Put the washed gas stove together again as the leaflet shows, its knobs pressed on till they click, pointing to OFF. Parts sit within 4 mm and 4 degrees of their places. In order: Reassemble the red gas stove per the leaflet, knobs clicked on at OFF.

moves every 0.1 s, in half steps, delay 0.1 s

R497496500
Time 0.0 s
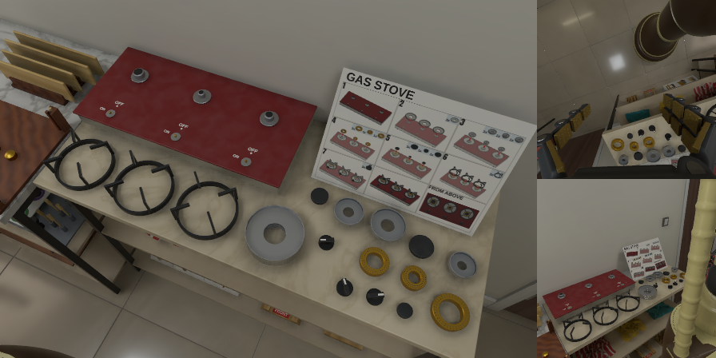C560 R524659233500600500423500564132e448518229

R497496500 B502500502
B508499509
B515498517
B522497526
B528497533
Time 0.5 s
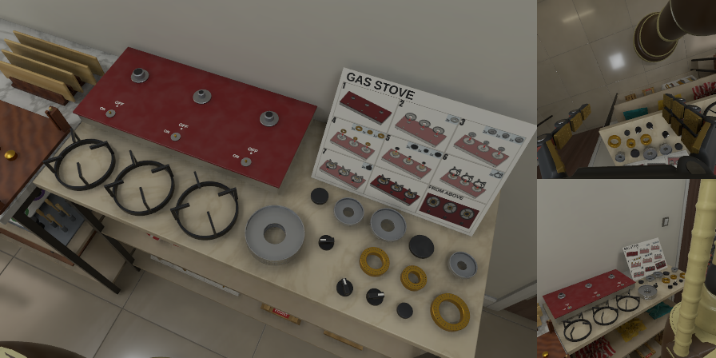C560 R528659243500600500420500560132e453518236

B533497538
B537496542
B539496544
B539496545
B537496543
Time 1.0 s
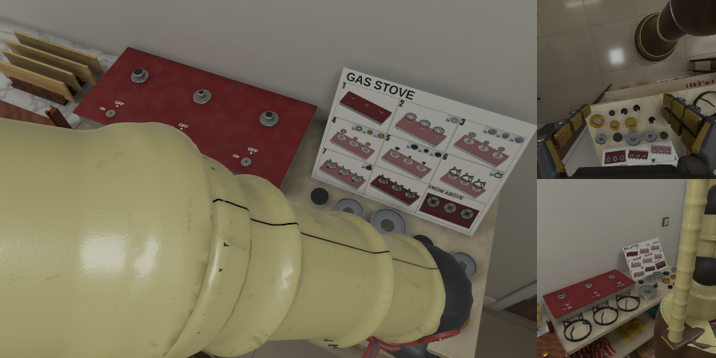C560 R537659278500600499412500547132e463518259

B534497539
B530497533
B523497526
B516498519
B509499510
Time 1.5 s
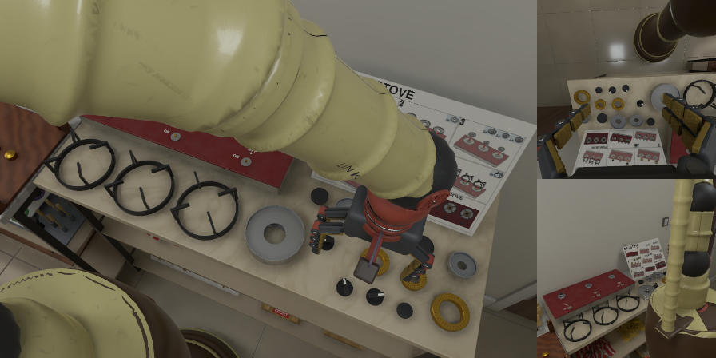C560 R539659304500600499407500537132e468517276

hold
hold
hold
hold
hold
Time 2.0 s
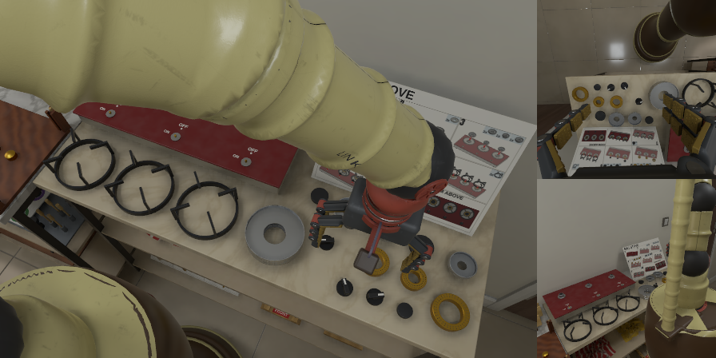C560 R539659304500600500407500537132e469518277

hold
hold
hold
R490514507500500500460
R483534518500500500460
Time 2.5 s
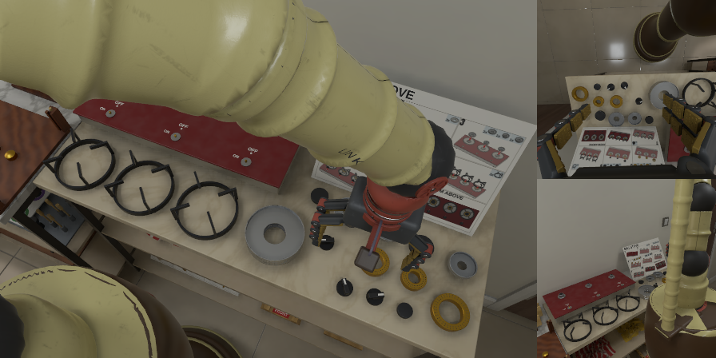C560 R539660305500600500407500537132e469518278

R476560531500500500460
R472574540
R467584545
R465586544
R462588543
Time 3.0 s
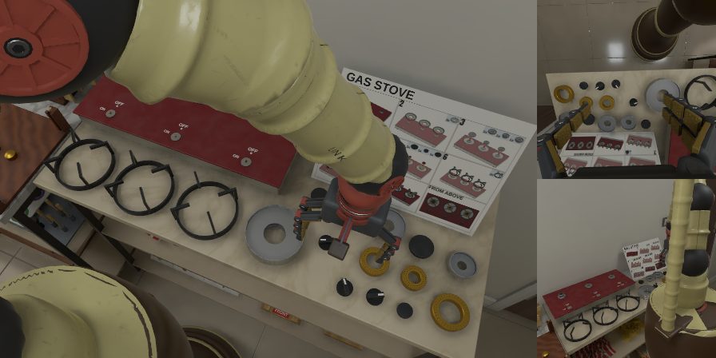C560 R532681316499600499407500537132e477527288

R465588544
R465588544504500498460
R465588544504502498460
R465584544502502499460
R467578540502500499460
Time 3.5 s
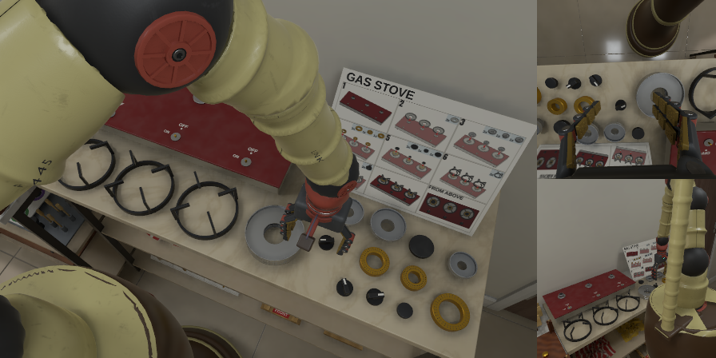C560 R523705328500600499407500538093e484542302

R474560532502500499460
R482542521502500499460
R490518510502500499460
R494504501502500499460
R497496499502500499466
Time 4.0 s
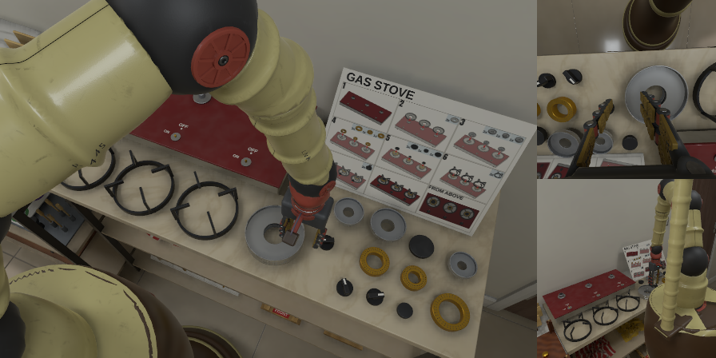C560 R519715333500600499408500538047e486550308

hold
hold
hold
hold
hold
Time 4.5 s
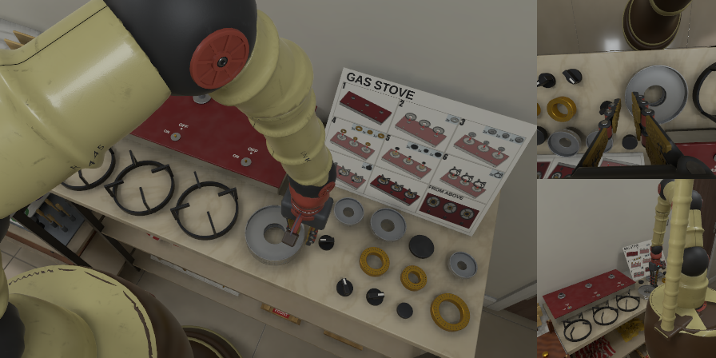C560 R519715334500600500408500538022e486550308

hold
hold
R496494497
hold
R496494497
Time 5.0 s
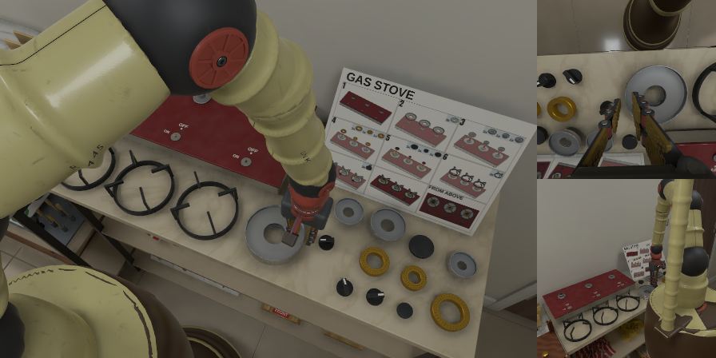C560 R519715333500600500408500538022e486549308

hold
hold
R498510501
R500520500
R500526500
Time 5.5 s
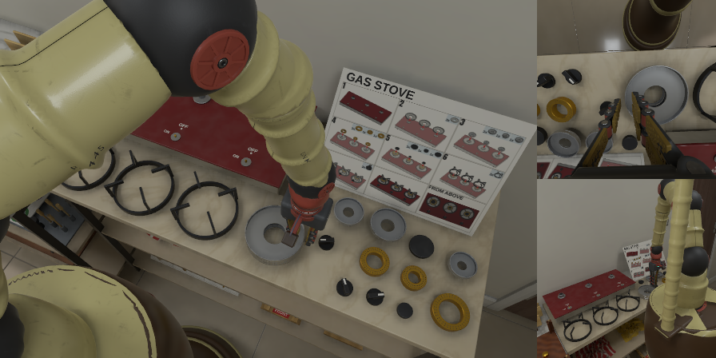C560 R519717333500600500408500538022e487551309

R500524500500500500478
R496518497
R496510497
R497502499
hold
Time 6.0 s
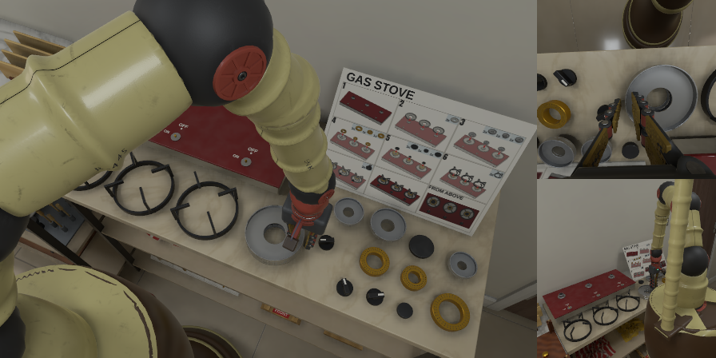C560 R519722333500600499408500538016e489555310

hold
hold
hold
hold
hold
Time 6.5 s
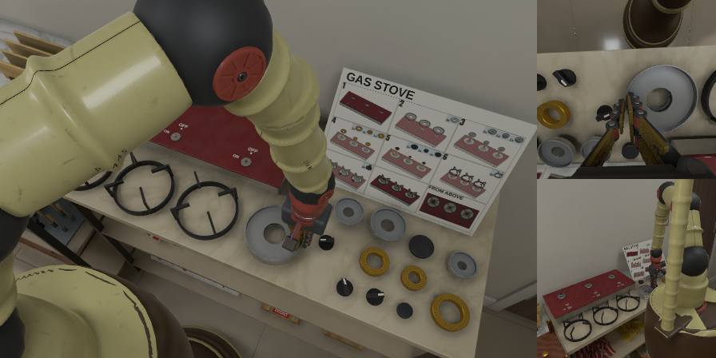C560 R519722334500600500408500538004e489555310

hold
R497478499
R496456502
R497430515
R495416532
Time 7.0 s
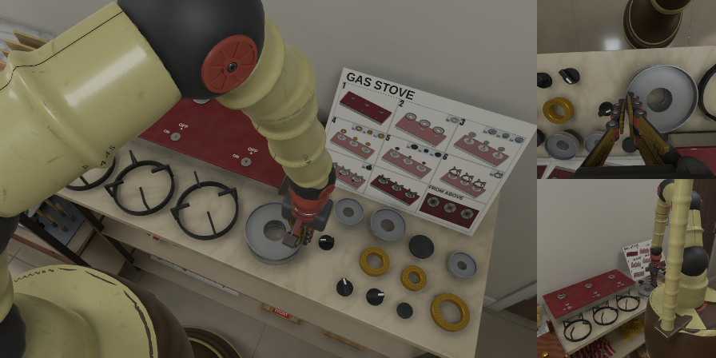C560 R519714335500600500408500538004e486549308

R495416562500498500500
R494430585
R494446599501500502500
R496458607
R494476608
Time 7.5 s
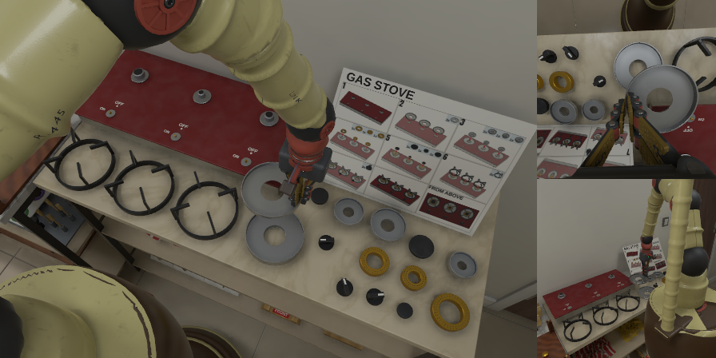C560 R518698357500600499407500538004e476542315

R491494609
R491508609
R492514611
R492512611
R494506610
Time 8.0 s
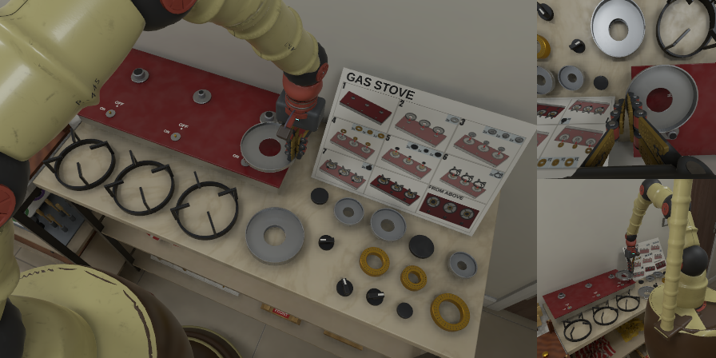C560 R516700387500600499407500538004e474553330

R494498606
R492494600
R494492581
R495496555
R498506526
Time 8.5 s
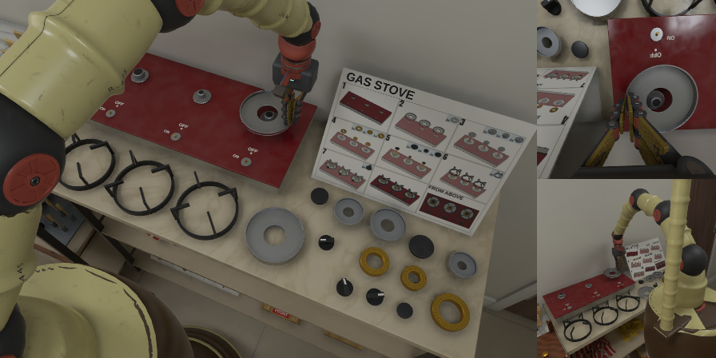C560 R515700411500600499407500538004e472563341

R500516504
R501520497
R501516497502498499500
R499510498
R499504498
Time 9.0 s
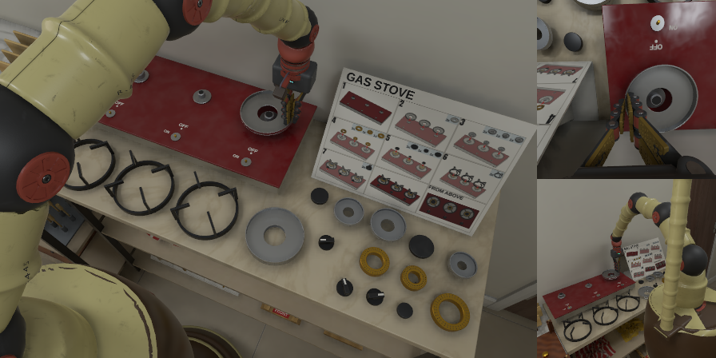C560 R515705412501600500407500537004e473567343

R498500496
hold
hold
R499496498
hold
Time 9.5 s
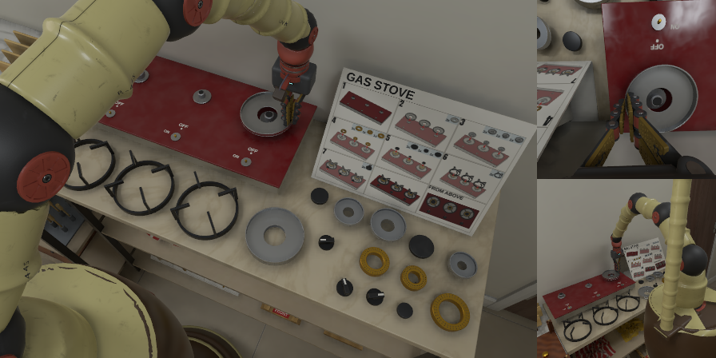C560 R515706412501600500407500537004e473567343

hold
hold
R502504499
R506512499
R505516497
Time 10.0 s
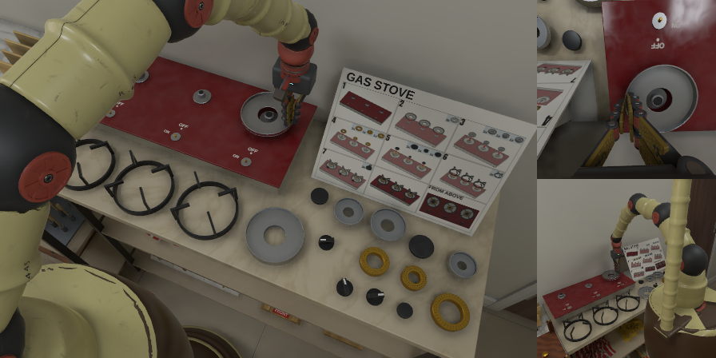C560 R515707412501600500407500537004e474569343

R504514498
R501510497
R498506496
R496502497
hold
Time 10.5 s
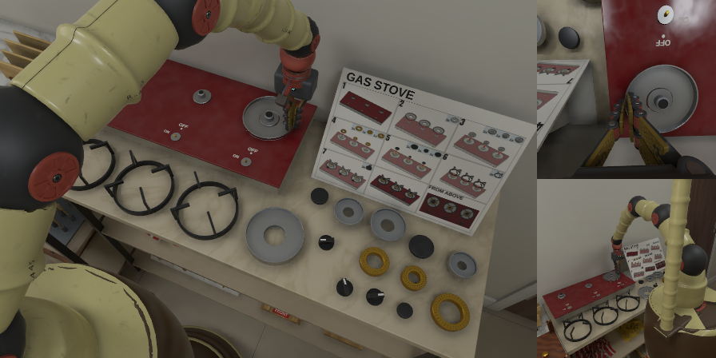C560 R516711412500600500407500537004e474571344

R499498498
hold
R499498498
hold
hold
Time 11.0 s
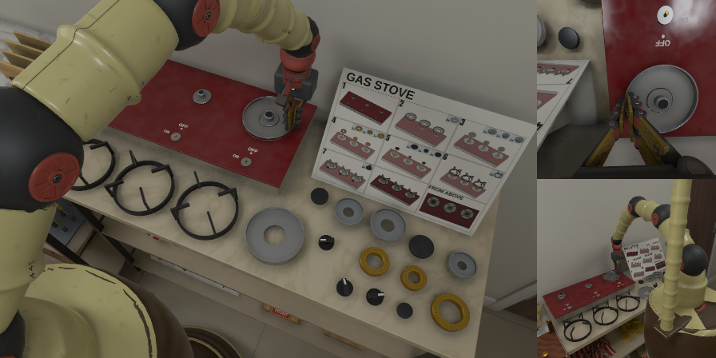C560 R516711412500600500407500537004e474572344

R499498498502500499514
R499498498502500499512
hold
hold
hold
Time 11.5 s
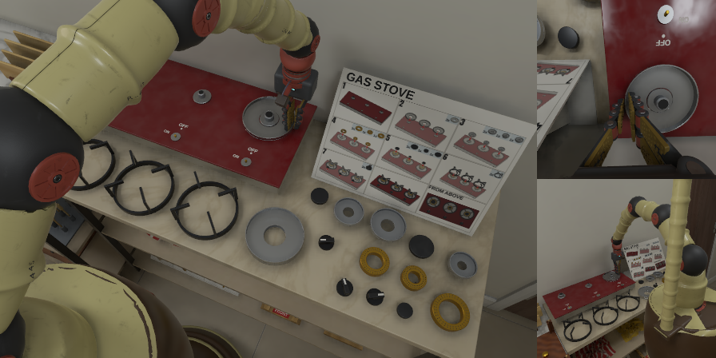C560 R516711412500600500407500537016e474572344

hold
R498486496
R498466496
R501456477500502500504
R501460443
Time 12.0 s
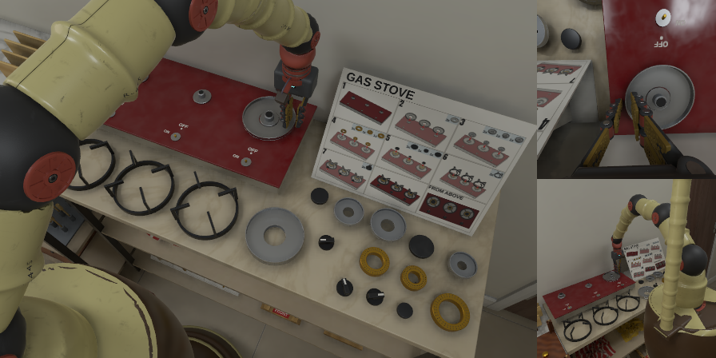C560 R516706411501600501407500537018e474567342

R500478411
R502492399
R505504395
R503508396
R501510397
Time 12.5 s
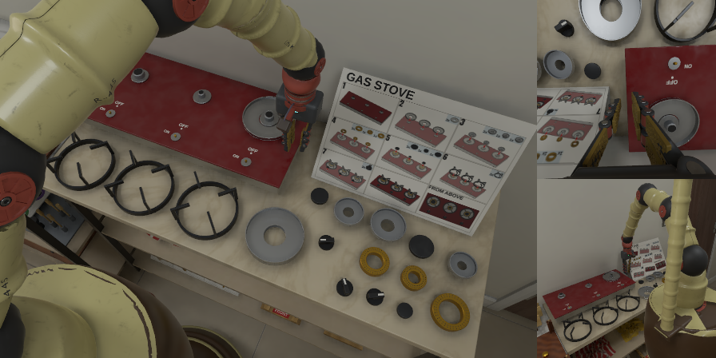C560 R517705385500600501407500538022e476555330

R500510395
R500510395
R500514395
R501520397
R502526399
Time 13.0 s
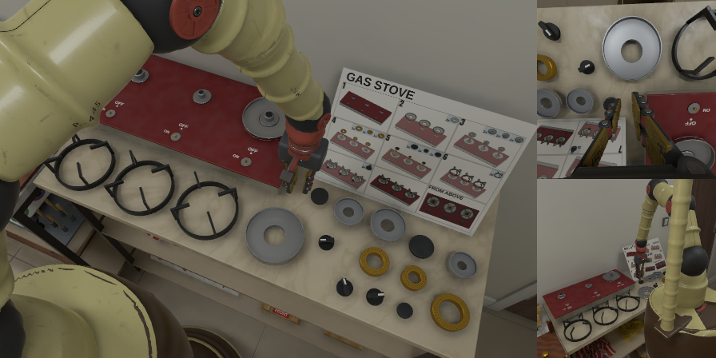C560 R518709357500600501407500537022e480550318

R502528403
R500530407
R498526421
R498518442
R499510464
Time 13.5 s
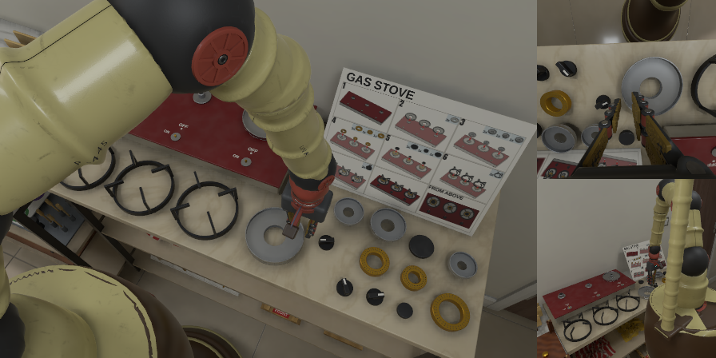C560 R519717335500600501407499538022e487552309

R499502485
hold
hold
hold
hold
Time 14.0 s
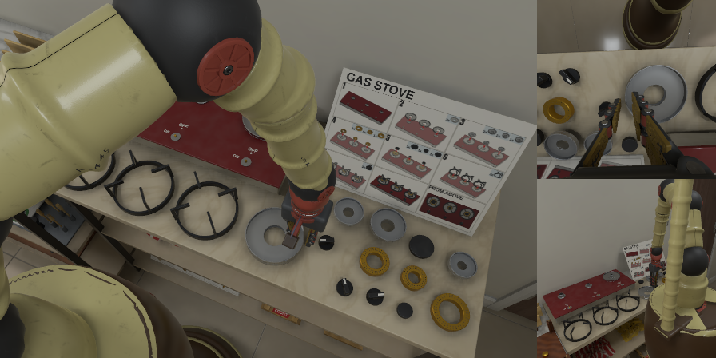C560 R519718334500600500407500538022e487552308

R499508498
R499522498
R497528499
R498526501502500499478
R497518499
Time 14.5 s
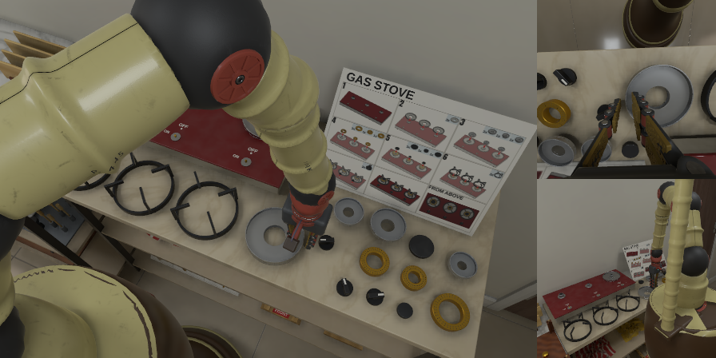C560 R520723334500600501407500537022e489557310

R496510497
R496502497
hold
hold
hold
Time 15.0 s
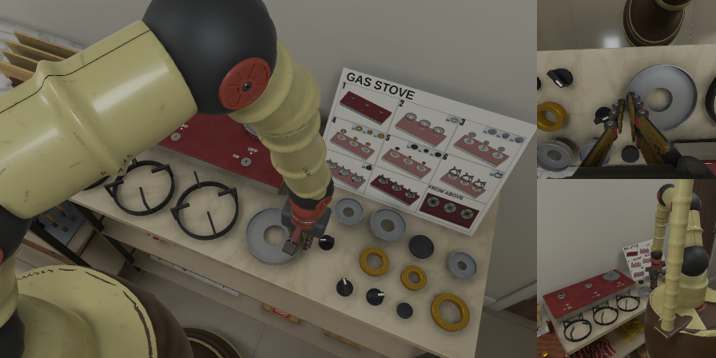C560 R520725334500600501407500538005e490558310

hold
hold
hold
hold
hold
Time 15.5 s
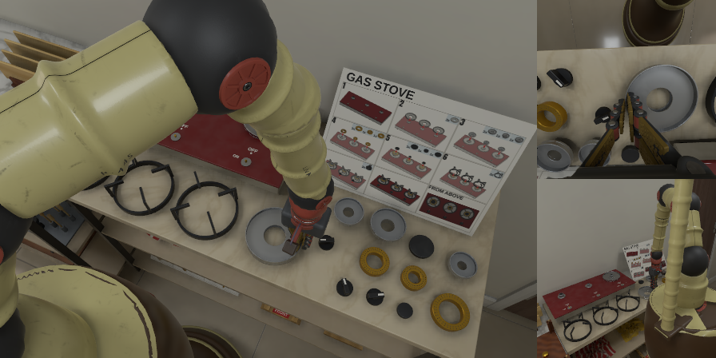C560 R520725334500600501407500538004e490558310

hold
R497478499
R496456500
R493428508
R485412519498502501500
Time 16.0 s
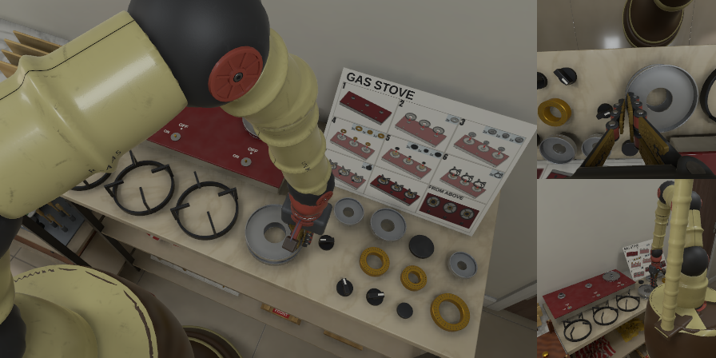C560 R519717334501600501407500538004e486551308

R475408543
R467418565
R459430579
R456438587
R451456590
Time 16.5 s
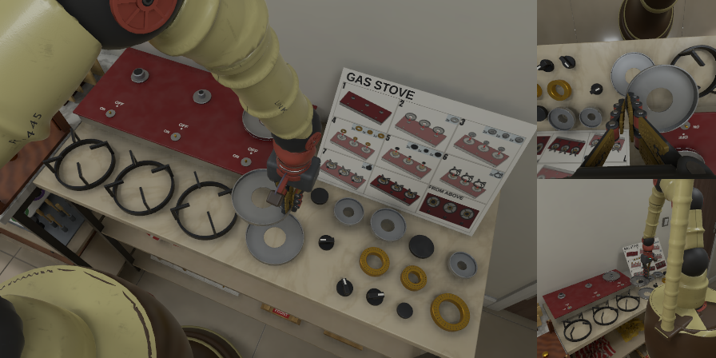C560 R510697351501600500408501538004e472538312

R449472596
R446490597
R448500601
R447506599
R447506599
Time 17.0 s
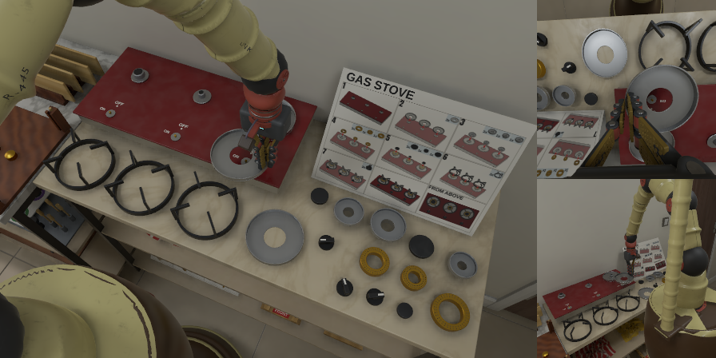C560 R497695377501600499408501538004e463541324

R447506599
R447506599
R447506599
R449506598
R449506598501498502500
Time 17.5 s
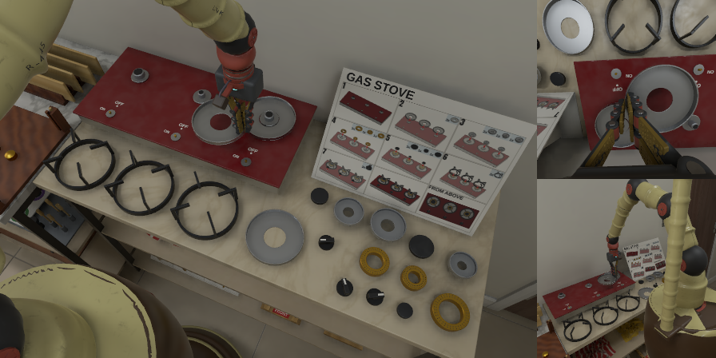C560 R483697404501600499408501538004e455550339

R449506598
R451506595
R454506586
R464504567
R476502547
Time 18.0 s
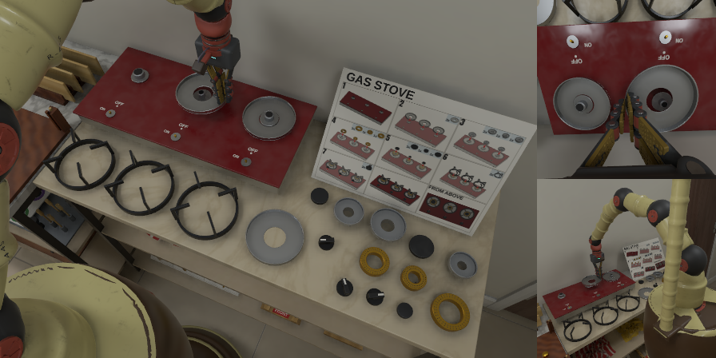C560 R470700428501600499407501538004e448562351

R489508522
R497518504
R503520496
R503516496
R501510497
